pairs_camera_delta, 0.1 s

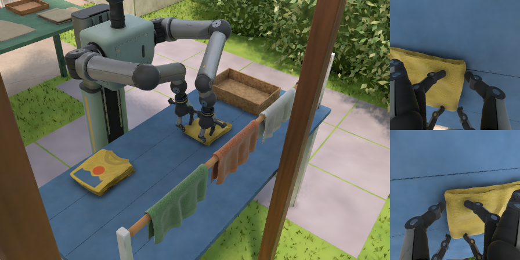R -40 -22 1805, 14 76 64, 60 -58 55, 35, tips 0 -28 145, 23 103 129, 0 26 146, -23 101 131. L 60 29 1743, 2 70 72, -61 58 -55, 36, tips 0 28 145, 23 -99 132, 0 -26 147, -23 -98 133. Base. Camera 1908, 3 -79 -61

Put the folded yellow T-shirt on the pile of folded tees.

R: position x=+1 y=+12 z=+9 rotation rx=+0.2 ry=+0.4 rz=-0.5 grip=+1 thumb thumb_x=+0 thumb_y=+0 thumb_z=-1 index index_x=+0 index_y=-1 index_z=+0 middle middle_x=+0 middle_y=+0 middle_z=+0 ring ring_x=+0 ring_y=+2 ring_z=-1 | L: position x=-1 y=+12 z=+10 rotation rx=+0.2 ry=+0.4 rz=-0.4 grip=+1 thumb thumb_x=+0 thumb_y=+0 thumb_z=-1 index index_x=+0 index_y=-4 index_z=-4 middle middle_x=+0 middle_y=+0 middle_z=+0 ring ring_x=+0 ring_y=-5 ring_z=-5 | base forward=+0 left=+0 turn_left=+0.0
